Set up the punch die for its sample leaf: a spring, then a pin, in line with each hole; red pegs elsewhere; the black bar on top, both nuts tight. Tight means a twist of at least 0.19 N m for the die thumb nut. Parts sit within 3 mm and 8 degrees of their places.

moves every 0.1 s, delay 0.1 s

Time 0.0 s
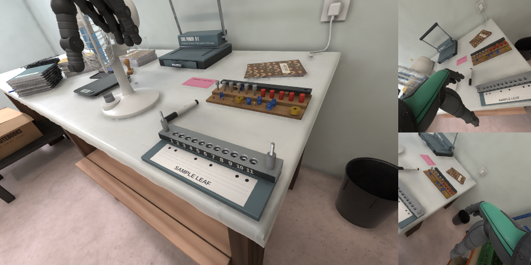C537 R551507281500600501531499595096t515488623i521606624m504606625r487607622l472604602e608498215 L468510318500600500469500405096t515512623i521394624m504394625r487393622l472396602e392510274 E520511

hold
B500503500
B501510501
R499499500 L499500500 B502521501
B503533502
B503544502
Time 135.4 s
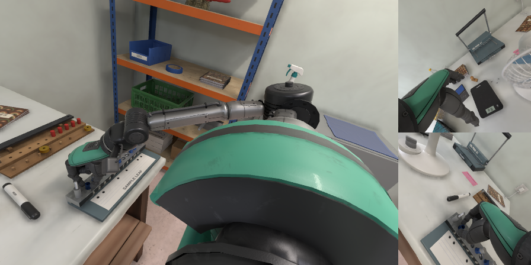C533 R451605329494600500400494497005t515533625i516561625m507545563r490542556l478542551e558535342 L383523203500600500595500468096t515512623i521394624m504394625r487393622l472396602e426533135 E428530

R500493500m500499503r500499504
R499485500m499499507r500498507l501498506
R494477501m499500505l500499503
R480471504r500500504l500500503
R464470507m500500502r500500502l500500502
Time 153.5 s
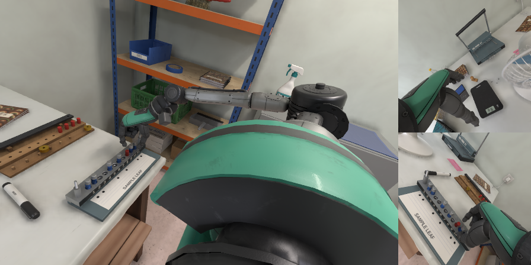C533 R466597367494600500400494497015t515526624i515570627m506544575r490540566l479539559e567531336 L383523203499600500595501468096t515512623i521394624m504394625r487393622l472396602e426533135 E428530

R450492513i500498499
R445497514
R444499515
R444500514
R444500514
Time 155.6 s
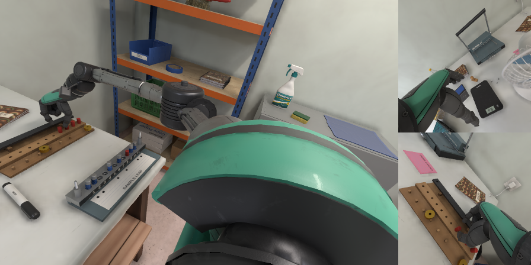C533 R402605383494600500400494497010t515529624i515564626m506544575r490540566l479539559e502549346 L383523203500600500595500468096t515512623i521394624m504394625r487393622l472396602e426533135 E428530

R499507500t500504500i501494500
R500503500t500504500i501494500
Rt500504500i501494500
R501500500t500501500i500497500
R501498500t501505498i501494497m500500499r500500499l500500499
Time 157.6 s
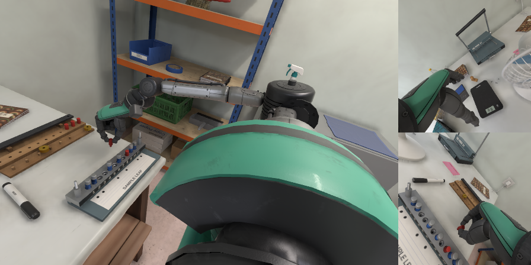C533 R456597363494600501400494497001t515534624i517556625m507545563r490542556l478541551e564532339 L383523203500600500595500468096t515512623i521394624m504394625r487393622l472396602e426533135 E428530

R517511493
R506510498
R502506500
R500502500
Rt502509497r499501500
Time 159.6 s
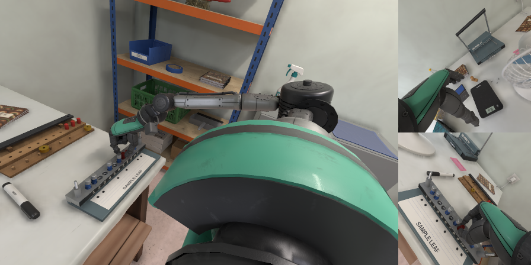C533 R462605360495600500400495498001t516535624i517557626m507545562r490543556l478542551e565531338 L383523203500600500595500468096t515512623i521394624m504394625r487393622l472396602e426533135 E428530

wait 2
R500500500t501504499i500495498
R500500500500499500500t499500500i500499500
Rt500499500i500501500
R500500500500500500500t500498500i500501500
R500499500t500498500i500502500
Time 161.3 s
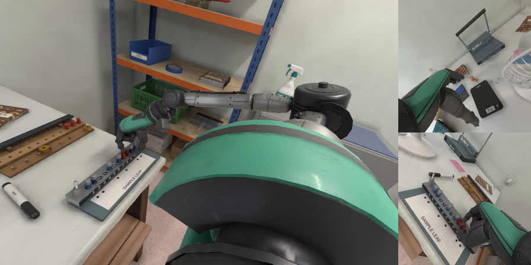C533 R468601361494600500400494497015t515526625i515568626m507544571r490541564l478540558e569530334 L383523203499600500595501468096t515512623i521394624m504394625r487393622l472396602e426533135 E428530

R500510500m500500502r500500501
R501513500m500500502r500499501
R501515500
R502514500r500499501l500500501
Ri499501501
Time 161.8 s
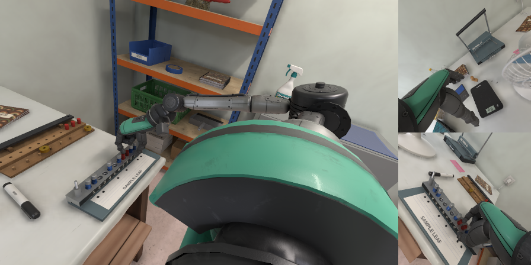C533 R467603362491600501400491497014t515526625i515566625m507543574r490540566l479539559e569531335 L383523203499600500595501468096t515512623i521394624m504394625r487393622l472396602e426533136 E428530

R503513500499500497500i499502501
hold
Ri499503501
R502508501
R500498501i500504502
R500493501e500501500
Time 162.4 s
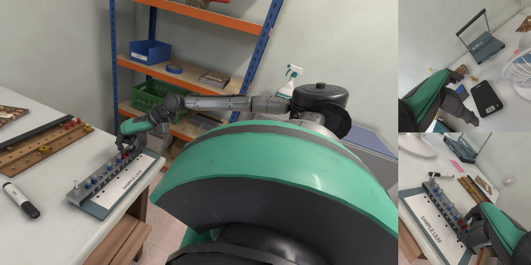C533 R468602361492600500400492497014t515526625i515567625m507543574r490540566l478539560e569530335 L383523203500600500595501468096t515512623i521394624m504394625r487393622l472396602e426533135 E428530

R500493501e502502499
R502497500i500498499
R502502500
R501506500
R500509500
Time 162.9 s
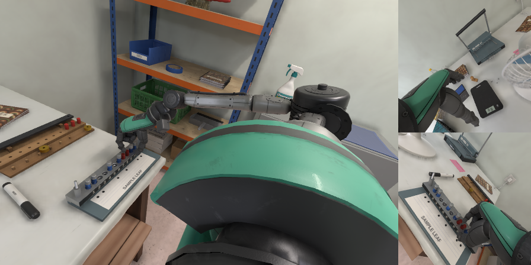C533 R468602361494600500400494497014t515526625i515567626m507543574r490540566l478539560e570531334 L383523203499600500595501468096t515512623i521394624m504394625r487393622l472396602e426533135 E428530

R500511500
R501513500
R502514500
hold
Ri500503502
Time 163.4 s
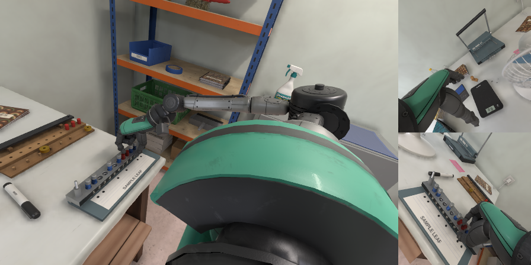C533 R467603362491600501400491498013t515526625i515565624m507543574r490540566l478539560e569532335 L383523203499600500595501468096t515512623i521394624m504394625r487393622l472396602e426533136 E428530

hold
Ri500504502
R503513500i499505502
R501507500i499506502
R500501500
R499498501i500506501
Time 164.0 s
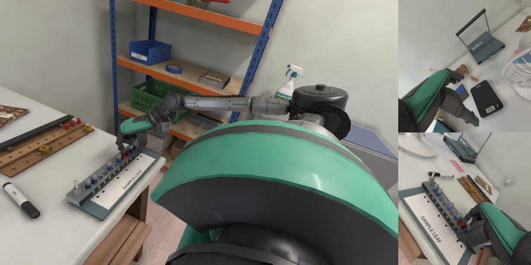C533 R467602361492600500400492497014t515526625i515566626m507543574r490540566l478539560e569531335 L383523203499600500595501468096t515512623i521394624m504394625r487393622l472396602e426533136 E428530

R498495501
R494490502
R487486505500501500500i500498499
R472489512500502500500i500497499
R459495518500503499500i500497499
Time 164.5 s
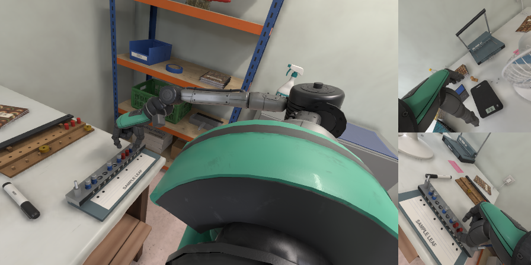C533 R462598364493600500400493499015t515526625i515569626m507544574r490540566l478539560e565532338 L383523203499600500595501468096t515512623i521394624m504394625r487393622l472396602e426533135 E428530

R450499521500503499500
R449501522501503500500
R449500522501503501500
R449500522501503501500
R448500523501503500500
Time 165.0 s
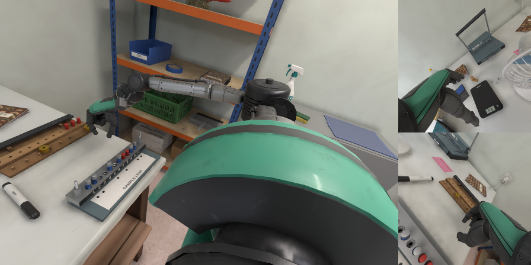C533 R437598374494600499400494504015t515526625i515568625m507544574r490540566l478539560e543539348 L383523203499600500595501468096t515512623i521394624m504394625r487393622l472396602e426533135 E428530

R448500523501503500500
R448500523501503500500e445511503
R449501522501503501500
R452503521502503501500
R459507519502503500500
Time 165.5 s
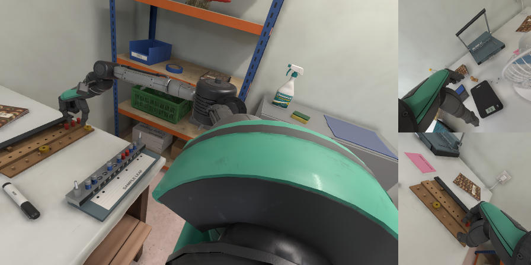C533 R412599385494600499401494509015t515526625i515568625m507544574r490540566l478539560e514545349 L383523203499600500595501468096t515512623i521394624m504394625r487393622l472396602e426533135 E428530

R472511513
R485513507501501501500
R496510503
R500505502
hold
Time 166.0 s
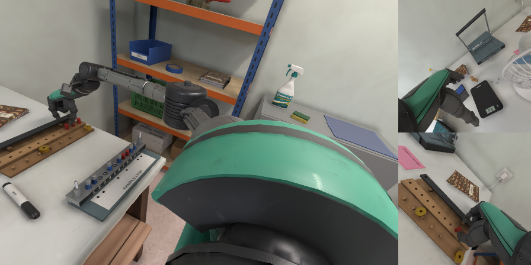C533 R404603389494600500401494510015t515526625i515568625m507544574r490540566l478539560e503548346 L383523203499600500595501468096t515512623i521394624m504394625r487393622l472396602e426533135 E428530

R500501500
hold
hold
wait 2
R500506500t500504500i500498500
R500511500t500506500i500496500
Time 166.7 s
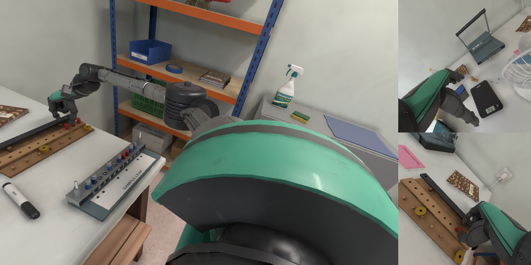C533 R404604389494600501401494510013t515527625i515567625m507544574r490540566l478539560e503549346 L383523203500600500595500468096t515512623i521394624m504394625r487393622l472396602e426533135 E428530

R500512500t500506499i500496500
R501507500t500506499i500495500
Rt500505500i500495500
Ri500495500
Rt500503500i501495500
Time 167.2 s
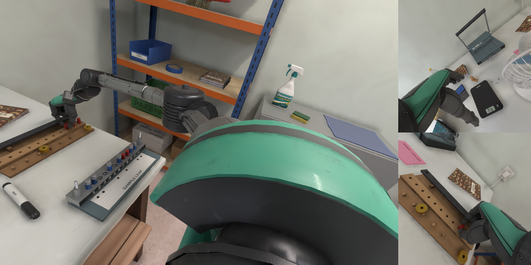C533 R404608389494600501401494510002t515535625i515560626m507544574r490540566l478539560e503550346 L383523203500600500595500468096t515512623i521394624m504394625r487393622l472396602e426533135 E428530

R500498500t500501500i500499500
R500489500t501505498i501495498r500500499l501500499
R503477498t501509497i501492497m500500497r500500497l501500497
R515467490500499500500
R529466480500498500500i501492498m500500497r500500497l501500497
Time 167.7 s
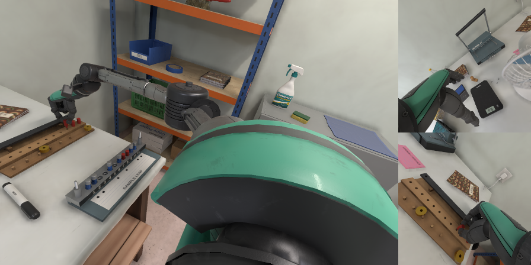C533 R406600387494600501401494510000t515536624i516559625m507544571r490540564l479540557e508547348 L383523203500600500595500468096t515512623i521394624m504394625r487393622l472396602e426533135 E428530

R541473473500497500500m500500497r500500497
R547482468499497500500m500500497l500500498
R549490466499497499500m500500497r500500497l500500498
R550493466499497499500
R550497466499496499500t501509497m500500497r500501497l500501498
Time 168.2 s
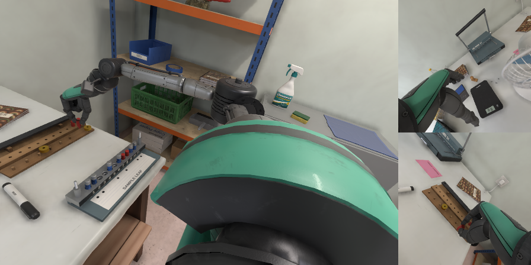C533 R428591372494600502400494505000t515536624i516558626m507544567r490540560l479540554e536540349 L383523203500600500595500468096t515512623i521394624m504394625r487393622l472396602e426533135 E428530

R551499466498496500500
R551501465498496500500m500500497r500501498l500501498e551488483
R550504466499497500500
R545509468499497500500
R540516473499497499500t501508498m500501498r500501499l500501499
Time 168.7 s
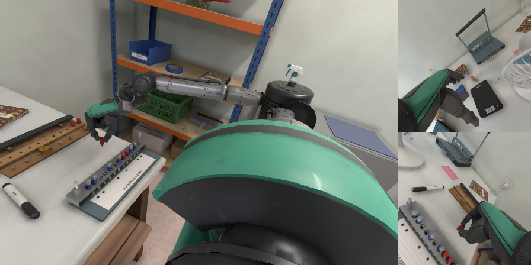C533 R452593356493600501400493500000t515536624i516559626m507544564r490541557l478541552e561534340 L383523203500600500595500468096t515512623i521394624m504394625r487393622l472396602e426533135 E428530

R526520482
R512520492
R503514498r500502499
R501508500
hold
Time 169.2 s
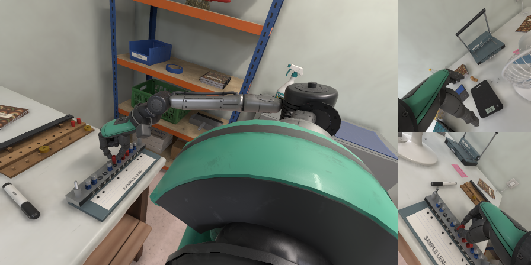C533 R459601351494600500400494498001t515536624i516559626m507545562r490543556l478542551e566532337 L383523203500600500595500468096t515512623i521394624m504394625r487393622l472396602e426533135 E428530

hold
hold
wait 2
R499501500
R499502500
R500503501
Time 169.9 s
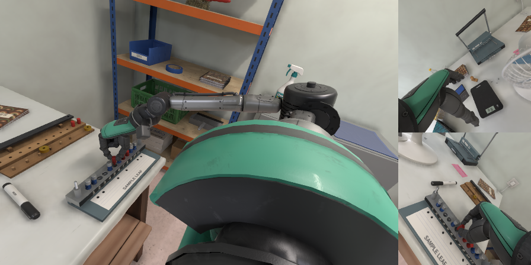C533 R459601351494600500400494498001t515536624i516559626m507545562r490543556l478542551e566532337 L383523203500600500595500468096t515512623i521394624m504394625r487393622l472396602e426533135 E428530

R500504501
R500505500
R500505499
R500504500
R500504500
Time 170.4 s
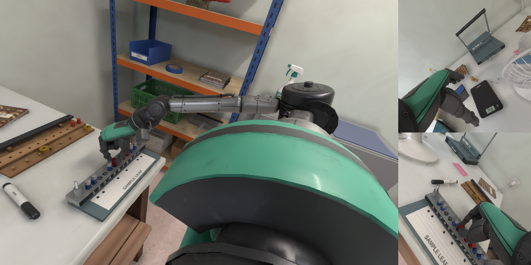C533 R459603351494600500400494498001t515536624i516559626m507545562r490543556l478542551e565532338 L383523203500600500595500468096t515512623i521394624m504394625r487393622l472396602e426533135 E428530

R501505500
R501505500
R500499500
hold
hold
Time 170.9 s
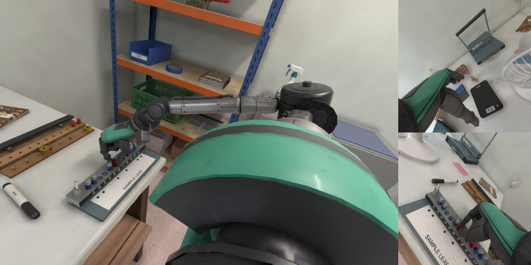C533 R459604351494600500400494498001t515536624i516558626m507545562r490543556l478542551e565532338 L383523203500600500595500468096t515512623i521394624m504394625r487393622l472396602e426533135 E428530

R500499500
hold
hold
R501499500500499500500t501507498i501494498
Rt500502499i500498499
Rt500499500i500501500
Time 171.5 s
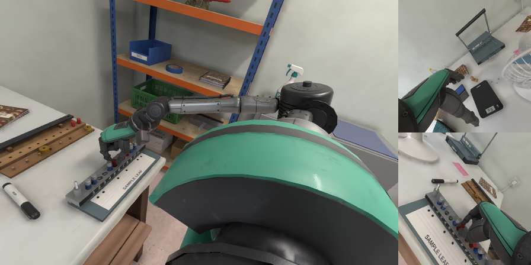C533 R459604351494600500400494497001t515536624i516559626m507545562r490543556l478542551e565532338 L383523203500600500595500468096t515512623i521394624m504394625r487393622l472396602e426533135 E428530

R500499500t500499500i500501500
R500498500t500498500i500502500
R500497500t500498500i500502500
R500495500t500495500i499505500m500500501r500499501l500500501
R500493500t500493500i499506500m500499505r500498504l501498503
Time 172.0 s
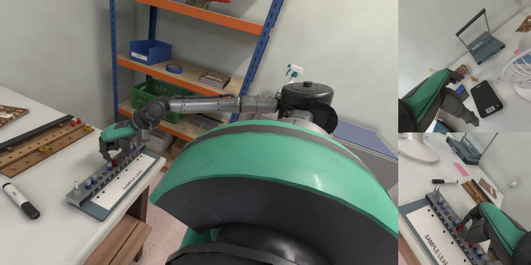C533 R459603352494600500400494497005t515533624i516562626m507545562r490543556l478542551e565532338 L383523203500600500595500468096t515512623i521394624m504394625r487393622l472396602e426533135 E428530

R500491500m500497506l501497504
R502490500m499500505r500499506l500499504
R511493501m499500503r500499505l500499503
R519497502m500500502r500499504
R516502501m500500502l500500502
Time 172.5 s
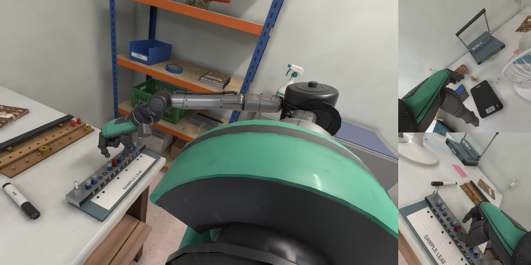C533 R462600352494600500400494497014t515527624i515568626m506543569r490540563l478539556e569531335 L383523203500600500595500468096t515512623i521394624m504394625r487393622l472396602e426533135 E428530

R507505500m500500502r500500502l501500502
R501509500m500500502
R500511501m500500502l500500502
R501513500m500500502l500500501
R502514500m500500502
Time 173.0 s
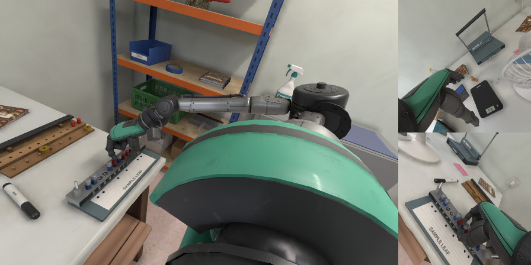C533 R464602352493600500400493497013t515527624i515567625m507543572r491540566l479539559e569531335 L383523203500600500595500468096t515512623i521394624m504394625r487393622l472396602e426533135 E428530

R502513500
Rm500501502
hold
Ri500503501
hold
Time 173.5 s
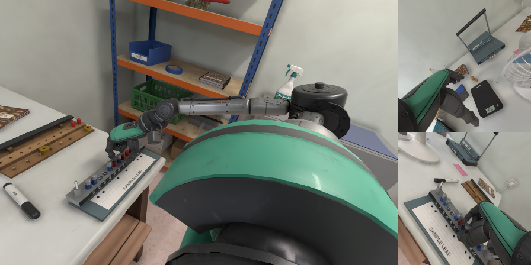C533 R464603353491600500400491497013t515527624i515565625m507544574r491540566l479539559e569531335 L383523203499600500595501468096t515512623i521394624m504394625r487393622l472396602e426533136 E428530

R502512501i500504501
R502513501
hold
R503513501i499505502
Ri499506502
hold
Ri499506503
Ri499507503
R502516501
R502518501i499508502
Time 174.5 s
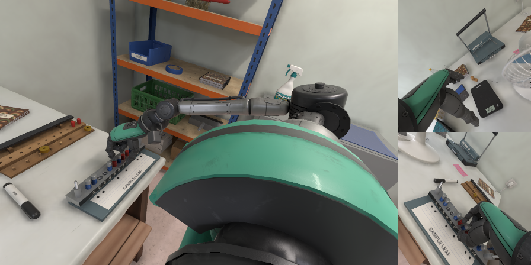C533 R463603353491600500400491497013t515527624i515565625m507544575r491540566l479539559e569531336 L383523203499600500595501468096t515512623i521394624m504394625r487393622l472396602e425533136 E428530

Ri499509502
hold
Ri498510502
Ri498511501
Ri498512501
R503519502
R503520502i499512502
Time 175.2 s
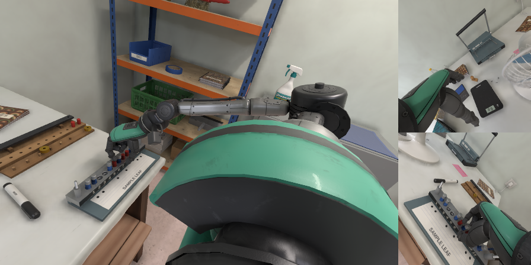C533 R463603353490600500401490497013t515527624i515565624m507544575r491540566l479539559e569531336 L383523203499600500595501468096t515512623i521394624m504394625r487393622l472396602e425533136 E428530

R503521502
Ri498513503
Ri498513503
hold
Ri498514503
hold
R503522502i498515504
R502523501
hold
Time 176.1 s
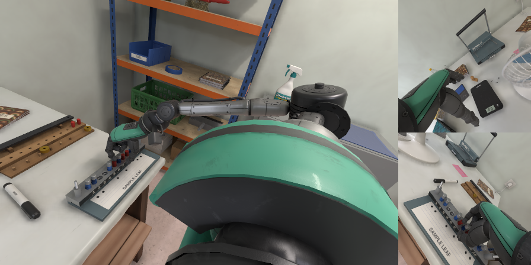C533 R463603353489599501401489497013t515527624i515565625m507544575r491540566l479539559e568531336 L383523203499600501595501468096t515512623i521394624m504394625r487393622l472396602e425533136 E428530

hold
Ri498517502
R503524502499500494500i498518502
Ri498519502
R502518502i498519501
R500507501i498519501
R498499501i498519501
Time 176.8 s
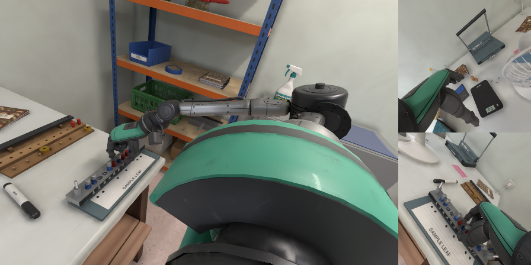C533 R464603353490599500401490497014t515527624i515567626m507544575r491540566l479539559e569531336 L383523203499600500595501468096t515512623i521394624m504394625r487393622l472396602e425533136 E428530

R497496501i499515501
R497488502500501498500i501492499
R495482503i501485499
R484482512500503500500i501487499
R468487523500504500500i501493499
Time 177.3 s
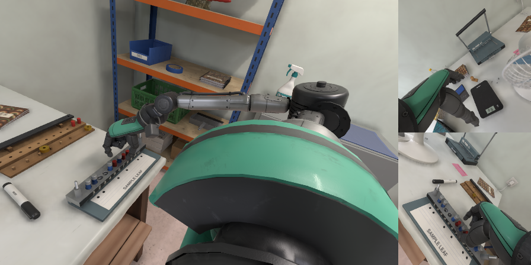C533 R462598353494600500400494498016t515526624i514572626m507544575r491540566l479539559e567530336 L383523203499600500595501468096t515512623i521394624m504394625r487393622l472396602e426533135 E428530

R457494532500505500500
R453498535500506500500
R453500535501506500500
R453500535501506500500
R452501535501506500500
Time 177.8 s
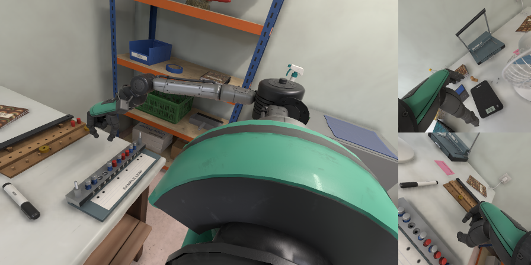C533 R441595369494600500400494507014t515526624i515568625m507544575r491540566l479539559e546537347 L383523203499600500595501468096t515512623i521394624m504394625r487393622l472396602e426533135 E428530

R452501536501506500500
R452502535501506500500e447512506
R453503536502506500500
R454505534502506501500
R458511531502506501500
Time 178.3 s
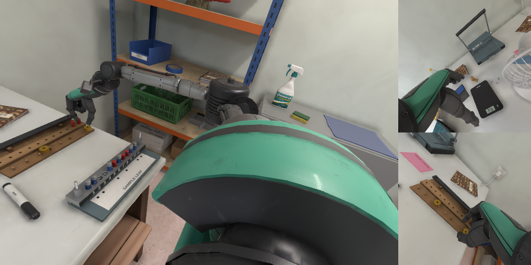C533 R417596386495600500402495517014t515526624i515568625m507544575r491540566l479539559e518544350 L383523203499600500595501468096t515512623i521394624m504394625r487393622l472396602e426533135 E428530

R468515524501505501500
R482518515501503500500
R494516507
R499510503502501500500
hold
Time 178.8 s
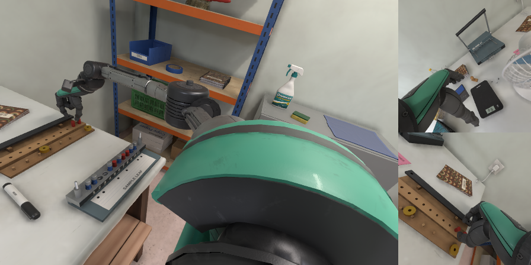C533 R406603394495600500403495523014t515526624i515568625m507544575r491540566l479539559e504548347 L383523203500600500595500468096t515512623i521394624m504394625r487393622l472396602e426533135 E428530

hold
hold
R500508500t500504500i500495500
R500515501
R500515500t500504500i500495500
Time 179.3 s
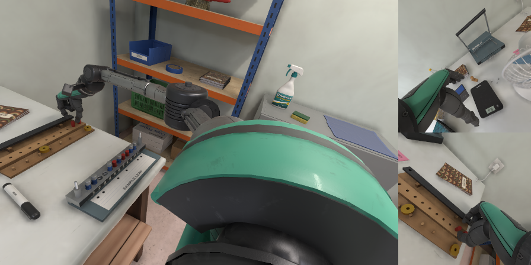C533 R406607395494600501403494523010t515529624i515564625m507544575r491540566l479539559e503550346 L383523203500600500595500468096t515512623i521394624m504394625r487393622l472396602e426533135 E428530

R500508500t500504500i500495500
Rt500504500i500495500
R501500500t500505500i501495500
Rt500505500i501495500
R501498500t500501499i500498499
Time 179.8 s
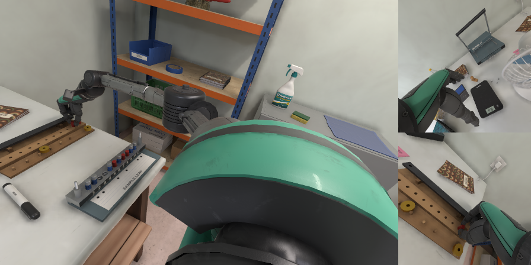C533 R406609395494600502403494523002t515534625i516558626m507544575r491540566l479539559e503550346 L383523203500600500595500468096t515512623i521394624m504394625r487393622l472396602e426533135 E428530

R500490500t501505498i501494498m500500498r500500499l500500499
R502479498500499500500t501509497i501491497m500500497r500500497l500500497
R510470489500497500500m500500497l501500497
R521467478499496500500m500500497r500500497
R531473469499495500500m500500497r500500497l501501498
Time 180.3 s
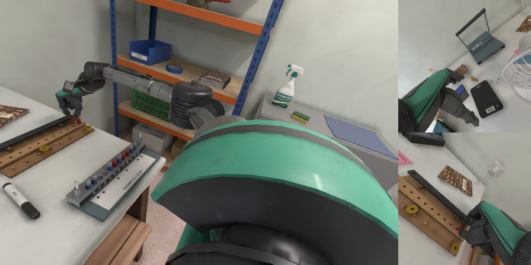C533 R410599391494600502402494520001t515535624i516557626m507544571r491540562l479539556e512546349 L383523203500600500595500468096t515512623i521394624m504394625r487393622l472396602e426533135 E428530

R536480463499495500500m500500497l500500498
R539489459499495500500m500500497r499500497l500500498
R539492458499495500500m500500497l500500498
R539495458499494500500m500500497r500501497l500501498
R539496459499494500500
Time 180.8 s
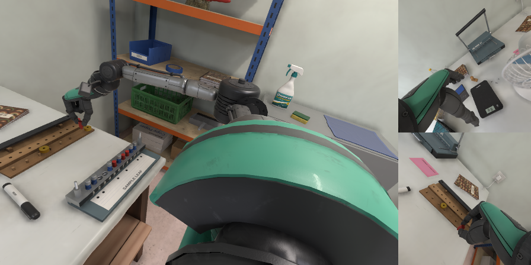C533 R428592372493600502401493512001t515535624i516557626m507544566r490540558l479540553e537540349 L383523203500600500595500468096t515512623i521394624m504394625r487393622l472396602e426533135 E428530

R540499459499494499500m500500497l500501498
R540500458499494499500r499501499e542489487
R540502458499494499500e541491484
R538505459498495500500e539493482
R535511463498495500500m500501499r500502499l500501500
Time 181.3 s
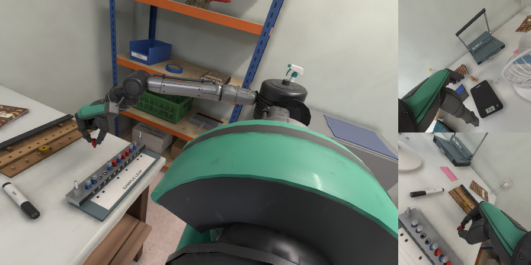C533 R448592351493600501400493502001t515535624i516557626m507544564r490541557l478541551e558534342 L383523203500600500595500468096t515512623i521394624m504394625r487393622l472396602e426533135 E428530

R529516468499495500500
R519518480
R509518491499498499500
R502513498
R500507500
